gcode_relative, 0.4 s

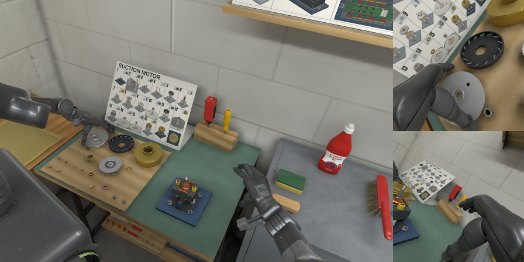R 558 -182 152, 33 56 -76, 49 59 64, 96, tips 15 -12 123, 21 106 124, 4 106 125, -13 107 122, -28 104 102. L 468 494 17, -5 -4 -100, -97 24 3, 96, tips 19 15 122, 24 -127 113, 4 -135 117, -16 -132 109, -34 -116 93. Base. Camera -17 -388 868, 63 44 -64, 61 -79 7

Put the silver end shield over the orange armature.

T2 G91 G1 X0.4 Y0.2 Z0.3
T2 M100 (thumb) -2.9 -11.7 3.5
T2 M100 (index) -0.3 0.3 0.2
